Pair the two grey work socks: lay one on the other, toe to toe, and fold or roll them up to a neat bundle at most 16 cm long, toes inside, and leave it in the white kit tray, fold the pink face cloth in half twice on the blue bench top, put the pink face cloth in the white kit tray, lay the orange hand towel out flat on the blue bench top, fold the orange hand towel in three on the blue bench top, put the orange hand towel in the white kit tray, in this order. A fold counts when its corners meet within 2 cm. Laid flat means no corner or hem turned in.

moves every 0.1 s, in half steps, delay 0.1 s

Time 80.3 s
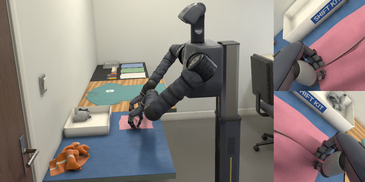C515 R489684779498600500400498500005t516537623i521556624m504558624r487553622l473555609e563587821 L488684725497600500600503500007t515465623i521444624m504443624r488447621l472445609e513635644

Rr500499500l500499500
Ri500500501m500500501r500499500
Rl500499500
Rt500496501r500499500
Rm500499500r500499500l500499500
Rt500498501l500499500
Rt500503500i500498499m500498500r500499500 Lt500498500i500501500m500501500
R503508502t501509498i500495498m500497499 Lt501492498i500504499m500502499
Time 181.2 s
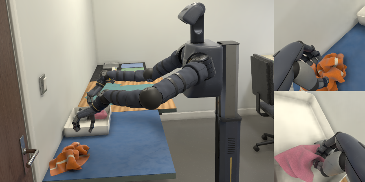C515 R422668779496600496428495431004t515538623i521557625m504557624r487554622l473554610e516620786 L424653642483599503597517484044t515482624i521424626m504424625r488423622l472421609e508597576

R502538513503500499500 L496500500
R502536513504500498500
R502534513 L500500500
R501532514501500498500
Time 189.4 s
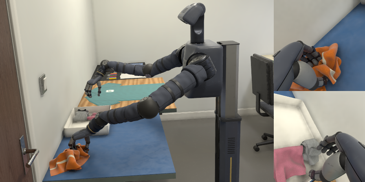C515 R421649787494600494425491434053t515513625i521580625m504581625r487581621l473583609e515613791 L416680642483598502597517485032t515478624i521431626m504431625r488431622l472428609e506611587

Lt500496500i500506500m500505500r500506500l500505500
Lt500496500i500506500m500505500r500506500l501505500
Lt500496500i500506500m500505500r500506500l501506500
Lt500495500i500506500m500505500r500506499l500506500
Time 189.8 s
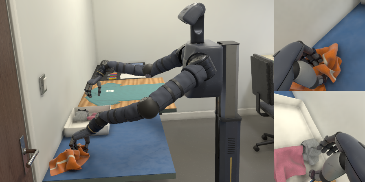C515 R421649787494600494425491434053t515513625i521580625m504581625r487581621l473583609e515613791 L416680642483598502597517485021t515474624i521438626m504437625r488438622l473435609e506611587

Lt500495500i500506500m500505500r500506499l500505500
Lt500495500i500507500m500505500r500506500l500505500
Lt500495500i500507500m500505500l500505500
Lt500494500i500508499m500506500r500505500l500505500
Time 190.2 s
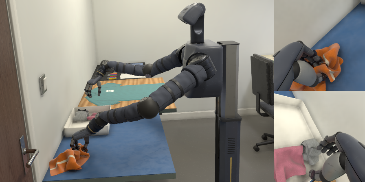C515 R421649787494600494425491434053t515513625i521580625m504581625r487581621l473583609e515613791 L416680642483598502597517485011t515469625i521444626m504443626r488445622l472441609e506611587

Lt500493500i500508499m500506500r500506500l500505500
Lt500493500i500508498m500506500r500506500l500506500
Lt501491499m500506499r500505500l500506500
Lt501493499i500503499l500505500
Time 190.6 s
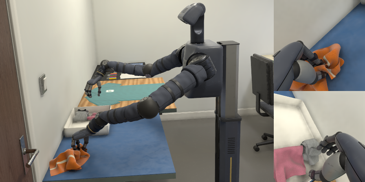C515 R421649787494600494425491434053t515513625i521580625m504581625r487581621l473583609e515613791 L416680642483598502597517485003t514467626i522449626m504449626r487451622l472448610e506611587

Lt502486496i499507497
Lt503480494i498511496m501504498
Lt503476491i498514494m501505497
hold
Lt503477492
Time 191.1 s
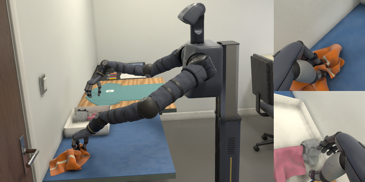C515 R421649787494600494425491434053t515513625i521580625m504581625r487581621l473583609e515613791 L416680642483598502597517485001t514465625i522449626m504450626r487452622l472451609e506611587

hold
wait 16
R514492485503504506500t500504500i500496500m500496500r500496500l500496500 L500478500
R527484465508506514500t500505500i500498500m500498500 L500452500
R539478453510508518500t500503500i500497500m500497500r500497500e573532541 L501432498
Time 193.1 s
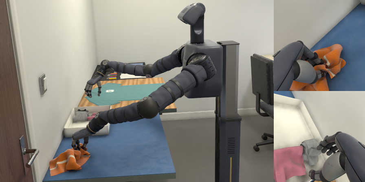C515 R422648785490599496424490436049t515514625i521579626m504579625r487579621l473581609e522617794 L416677642483598502597517485001t514465625i522449626m504450626r487453622l472451609e506608585

R544474445511512520500t500505499i500497499e575524539 L503424499
R543476442510510522500t501511498i500493499m500496499 L503422499
R541476443507508523500t500500499i500499500m500499500 L504420500502500501500
R539478446506506522500t500497500 L512416500505500503500e507460472
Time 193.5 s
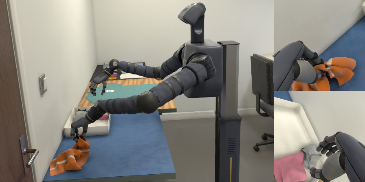C515 R431642774474596506421483440037t516523624i521573625m504576625r487577621l473579609e537621801 L416660642482598503597518485001t514465625i522449626m504449626r487453622l472451609e506601581

R538478451503504523500 L520408502506500506500e512458468
R539478453500502523500 L527402505507502509500e518466464
R535480456499500522500i500501500 L531400507507502511500e520468465
R534482457497500521500 L532402505507502511500i497513495e522468466
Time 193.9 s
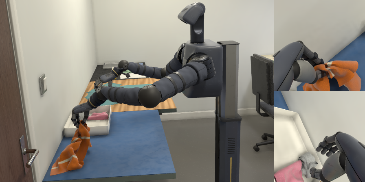C515 R439637763458590509424470443043t515518624i521576625m504576625r487577621l473579609e547625804 L421640643477597507596524486001t514465625i522449626m504449626r487453622l472451609e509593573

R532484456497500521500 L532402505507502511500e518466473
R534484457496498523500 L533402508508502510500
R534482457495498525500 L532400509508502510500
R533482459493496524500 L529402510508502510500
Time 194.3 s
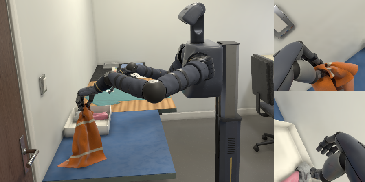C515 R446633754443582506431456443044t515518624i521576625m504576625r487577621l473579609e556631802 L428618644468594514593533486001t513465625i520448626m504450626r488453622l472451609e513586568

R533484459491494523500 L528402512509504508500
R533484459489494523500 L526402515509504508500e509464489
R533484459486494524500 L526402515509504508500e507460492
R535484460486492524500 L526400515509504508500
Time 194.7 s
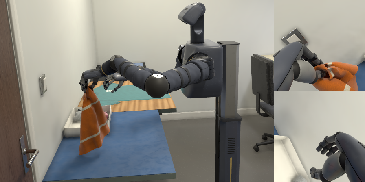C515 R453628744429570497443439445044t515518624i521576625m504576625r487577621l473579609e566638797 L434596648462590521590541487001t513465625i519448626m504450626r488453622l472451609e515578566

R533484459488492525500 L526400515509504508500
R533482459485490526500 L521402519509504508500
R534482457481488524500 L516402523509504508500
R534484457479488525500 L511404525508504507500e490456517
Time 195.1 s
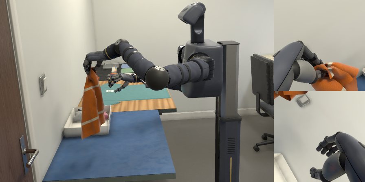C515 R460624734417554485460424449044t515518624i521576625m504576625r487577621l473579609e575642792 L439574652458586528587547487000t513464625i519448626m504450626r488453622l472451609e514571567

R534484457479486525500 L509406528508504507500
R534484457477486524500 L506406529509504505500
R532484456476486525500 L506408529509504505500
R531486458476486525500 L505418526506504506500
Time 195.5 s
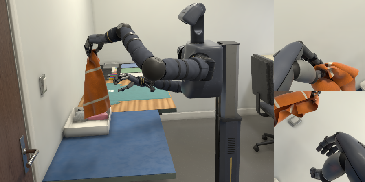C515 R467619724411534469480410461044t515518624i521576625m504576625r487577621l473579609e581645789 L440553658455582535585552488000t513464625i519448626m504450626r488453622l472451609e511562573

R531484458475484523500 L504428525506502506500
R531484458475484523500 L500438523505502503500
R529486462475484523500 L501448522503502502500e490470524
R528486461476484521500 L500454521502502504500e495470520
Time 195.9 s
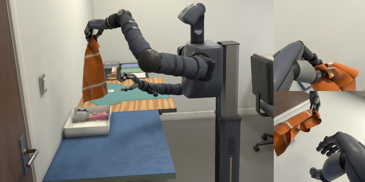C515 R474615715412510454500403477044t515518624i521576625m504576625r487577621l473579609e580646787 L441537664454580539583554488000t513464625i519448626m504450626r488453622l472451609e508556579

R528486461474484520500 L500456521504502505500
R528486461474484520500 L501460519
R525486461476484521500 L501462519
R520488470481486517500 L500468516502500501500
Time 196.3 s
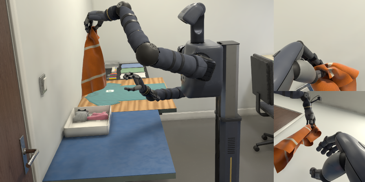C515 R481611706418487445517402497044t515518624i521576625m504576625r487577621l473579609e575649782 L441528668453578541582556488000t513464625i519448626m504450626r488453622l472451609e507550584

R515492479486490513500 L500476512502500504500
R510496487 L501486505
L502494501
hold
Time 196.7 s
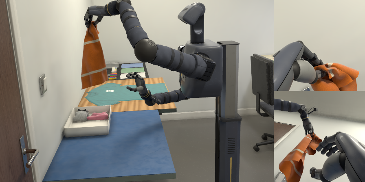C515 R484609702422476442525403507044t515518624i521576625m504576625r487577621l473579609e573651780 L441524671451577542581558488000t513464625i519448626m504450626r488453622l472451609e506549585

hold
hold
hold
hold
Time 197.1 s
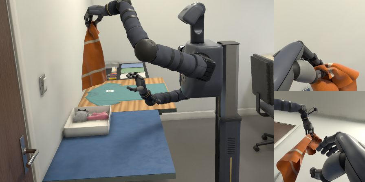C515 R484609702422476441524403507044t515518624i521576625m504576625r487577621l473579609e573651780 L441524671451577542581558488000t513464625i519448626m504450626r488453622l472451609e506549585

hold
hold
hold
hold
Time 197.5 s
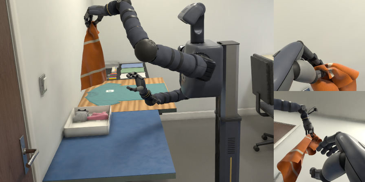C515 R484609702422476441525403507044t515518624i521576625m504576625r487577621l473579609e573651780 L441524670451577542581558488000t513464625i519448626m504450626r488453622l472451609e506549585

hold
hold
hold
hold
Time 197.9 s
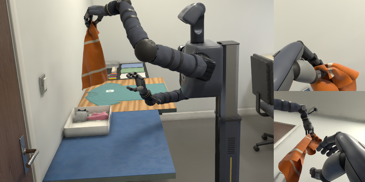C515 R484609702422476441525403507044t515518624i521576625m504576625r487577621l473579609e573651780 L441524670451577542581558488000t513464625i519448626m504450626r488453622l472451609e506549585

hold
hold
hold
hold
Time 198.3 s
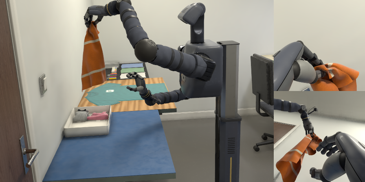C515 R484609702422476441524403507044t515518624i521576625m504576625r487577621l473579609e573651780 L441524670451577542581558488000t513464625i519448626m504450626r488453622l472451609e506549585

hold
hold
hold
hold
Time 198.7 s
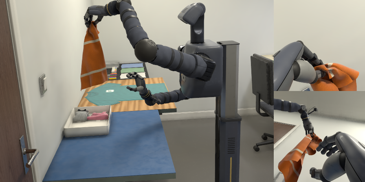C515 R484609702422476441524403507044t515518624i521576625m504576625r487577621l473579609e573651780 L441524670451577542581558488000t513464625i519448626m504450626r488453622l472451609e506549585

hold
hold
hold
hold
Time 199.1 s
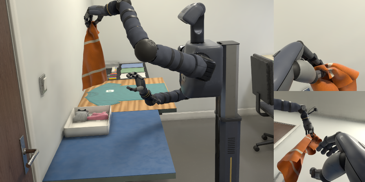C515 R484609702422476441524403507044t515518624i521576625m504576625r487577621l473579609e573651780 L441524670451577542581558488000t513464625i519448626m504450626r488453622l472451609e506549585

hold
hold
hold
hold
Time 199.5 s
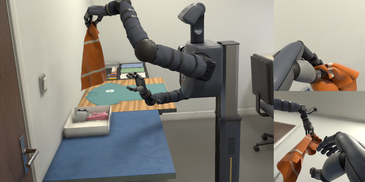C515 R484609702422476441524403507044t515518624i521576625m504576625r487577621l473579609e573651780 L441524670451577542581558488000t513464625i519448626m504450626r488453622l472451609e506549585

hold
hold
hold
hold
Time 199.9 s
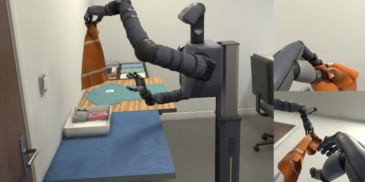C515 R484609702422476441524403507044t515518624i521576625m504576625r487577621l473579609e573651780 L441524670451577542581558488000t513464625i519448626m504450626r488453622l472451609e506549585

hold
hold
hold
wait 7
R494498487497506505500
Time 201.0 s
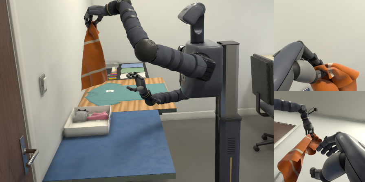C515 R484609702422476441524403507044t515518624i521576625m504576625r487577621l473579609e573651780 L441524670451577542581558488000t513464625i519448626m504450626r488453622l472451609e506549585

R487496474497514510500
R481494461496524514500
R476492454497530517500
R475490451496530519500 L501500498501502498500
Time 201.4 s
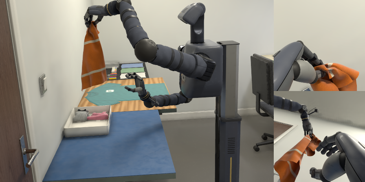C515 R480608696418468453533406505044t515518624i521576625m504576625r487577621l473579609e571658764 L441524671451577542581558488000t513464625i519448626m504450626r488453622l472451609e506549585

R476490449496530519500
R475492448496532519500 L500500500500500500500
R474492450496532519500
R473490452496532519500e461500417
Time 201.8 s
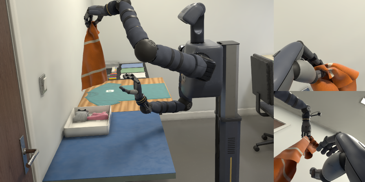C515 R475605685415455475547412499044t515518624i521576625m504576625r487577621l473579609e565662743 L441524670452577542581557488000t513464625i519448626m504450626r488453622l472451609e506549585

R473490452496530519500e451494430
R470490452497528517500e443490443
R469486458496524514500e438486455 L499500502
R465480473497518510500e441484475
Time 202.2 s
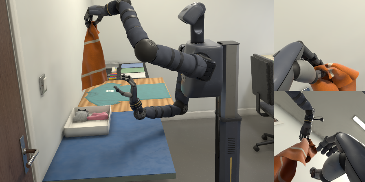C515 R468603676418442496558419489044t515518624i521576625m504576625r487577621l473579609e553659730 L441524670452577542581557488000t513464625i519448626m504450626r488453622l472451609e506549585

R463474488500510504500e444484493
R463472497e448484506
R462472501500500500500e449484512
R461472503e451484513
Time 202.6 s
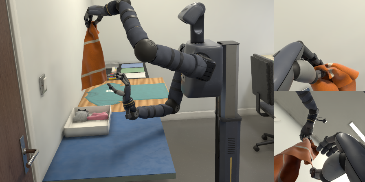C515 R460597673421439502560421486044t515518624i521576625m504576625r487577621l473579609e541656730 L441524671452577542581557488000t513464625i519448626m504450626r488453622l472451609e506549585

R467474501e456484511
R481484501e474488508
R496494500
hold
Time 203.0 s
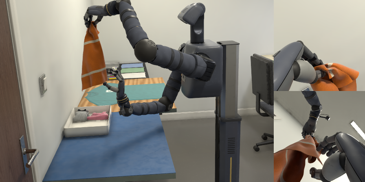C515 R454593673421439502560421486044t515518624i521576625m504576625r487577621l473579609e535653731 L441524670452577542581557488000t513464625i519448626m504450626r488453622l472451609e506549585

hold
R500500500
hold
hold
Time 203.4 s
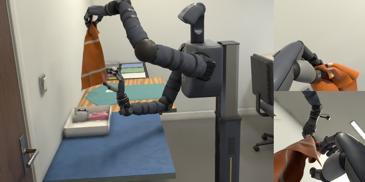C515 R454593673420439502560421486044t515518624i521576625m504576625r487577621l473579609e535653731 L441524671452577542581557488000t513464625i519448626m504450626r488453622l472451609e506549585

hold
hold
hold
hold
